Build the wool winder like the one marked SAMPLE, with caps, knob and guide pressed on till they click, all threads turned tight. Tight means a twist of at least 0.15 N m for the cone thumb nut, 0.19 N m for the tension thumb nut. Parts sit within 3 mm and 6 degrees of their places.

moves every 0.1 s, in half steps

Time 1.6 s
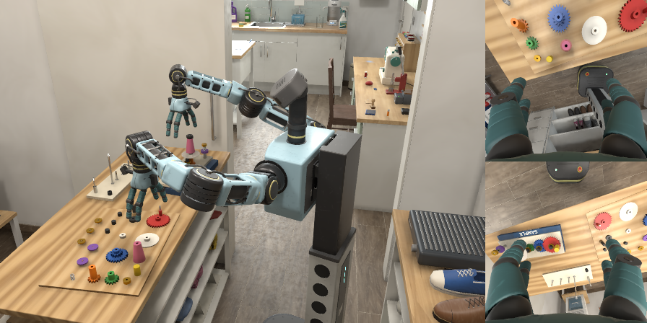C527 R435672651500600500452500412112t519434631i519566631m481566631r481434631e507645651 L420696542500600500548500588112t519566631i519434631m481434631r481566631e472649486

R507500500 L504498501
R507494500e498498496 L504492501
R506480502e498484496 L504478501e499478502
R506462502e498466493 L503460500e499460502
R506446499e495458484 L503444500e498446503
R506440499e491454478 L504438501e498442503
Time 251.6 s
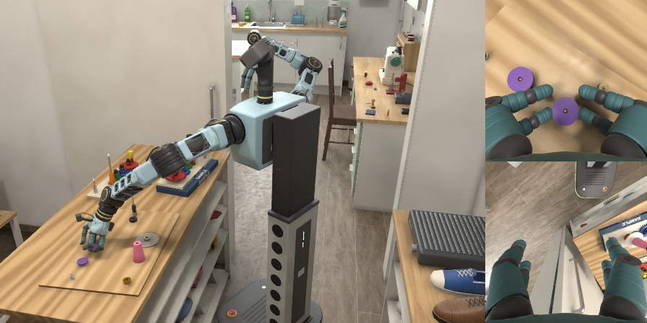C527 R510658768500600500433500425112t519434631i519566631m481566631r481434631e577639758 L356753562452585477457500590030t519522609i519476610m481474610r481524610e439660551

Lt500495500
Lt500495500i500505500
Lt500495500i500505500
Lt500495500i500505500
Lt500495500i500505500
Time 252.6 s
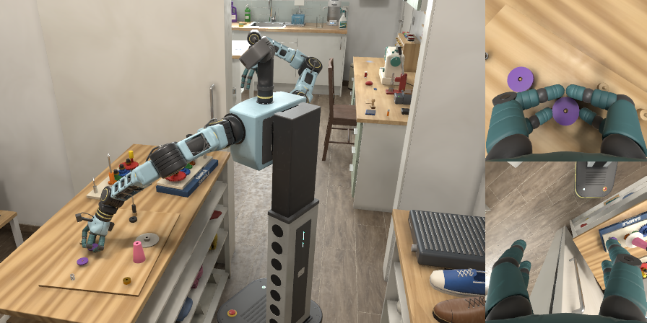C527 R510658768500600500433500425112t519434631i519566631m481566631r481434631e577639758 L356753562452585477457500590000t519507609i519491609m481474610r481526610e439660551

Li500505500
Lt500499498i500502498m500503499r500497499
Lt500499498
Lt500498498i500502497m500504498r500496498
hold
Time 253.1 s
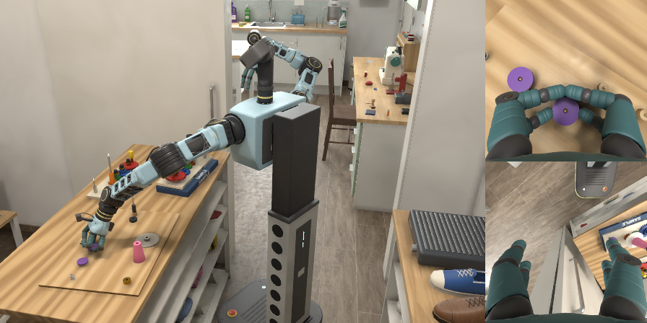C527 R510658768500600500433500425112t519434631i519566631m481566631r481434631e577639758 L356753562452585477457500590000t519505609i519492609m481475610r481524610e439660551

hold
L503492500
L503484500
L503472500
L501464498t500499499i500502499
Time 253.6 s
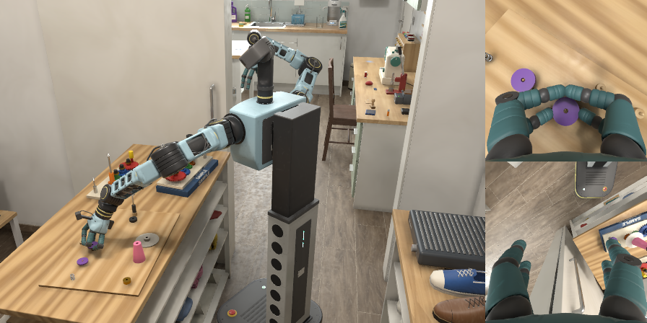C527 R510658768500600500433500425112t519434631i519566631m481566631r481434631e577639758 L356750562452585477457500590000t519505609i519492609m481475609r481524609e440659551

L503466500
L502472501500502500500
hold
hold
L501496498i500501499
hold
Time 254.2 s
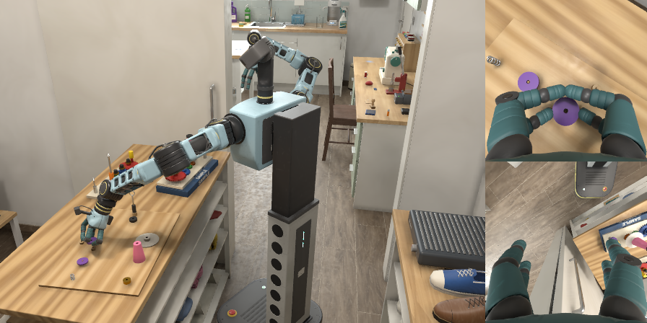C527 R510658769500600500433500425112t519434631i519566631m481566631r481434631e577639758 L356746562452585478457500590000t519505609i519492609m481475609r481524609e442658550

hold
L503498500
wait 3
L501490508
L499480519499502502500
L495464541499508502500
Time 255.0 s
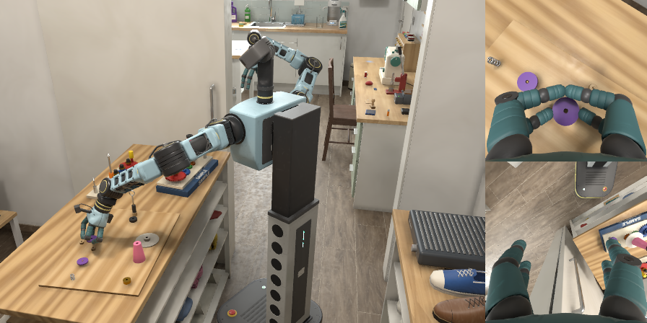C527 R510658768500600500433500425112t519434631i519566631m481566631r481434631e577639758 L356744564452585478458500591000t519505609i519492609m481475609r481524609e442658550

L489450562500512500500
L485444588500516500500
L480444607500520500500
L479452623500524500500
L477462629500524500500
